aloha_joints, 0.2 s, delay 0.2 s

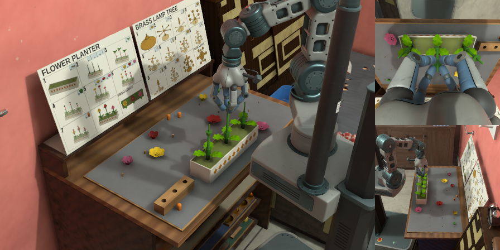R joints 44 -98 -8 129 0 59 -3, 335 100 221, 0 0 -100, 54 84 0, 15, tips 0 -17 157, 18 0 156, 0 17 157, -17 0 157. Torso joints 584. Camera -588 1130 1089, 61 -56 -57, -67 -74 1
[0.760, -1.703, -0.136, 2.252, -0.003, 1.026, -0.050, 0.10, 0.000, -0.017, 0.157, 0.018, 0.000, 0.156, 0.000, 0.017, 0.157, -0.017, 0.000, 0.157, 0.584]

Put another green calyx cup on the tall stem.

[0.760, -1.703, -0.134, 2.257, -0.003, 1.017, -0.050, 0.08, 0.000, -0.016, 0.157, 0.018, 0.000, 0.156, 0.000, 0.016, 0.157, -0.016, 0.000, 0.156, 0.584]
